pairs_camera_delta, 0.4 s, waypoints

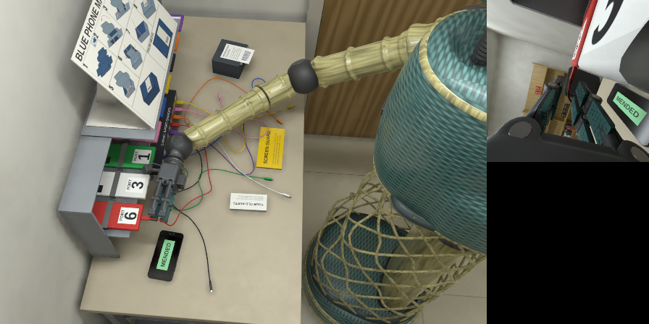R -242 147 1354, -18 84 -52, 0 53 85, 24. Base. Camera 1396, 0 -52 -85

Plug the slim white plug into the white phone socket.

position x=+34 y=-24 z=+12 rotation rx=+0.0 ry=-0.1 rz=+0.0 | base forward=+0 left=+0 turn_left=+0.0
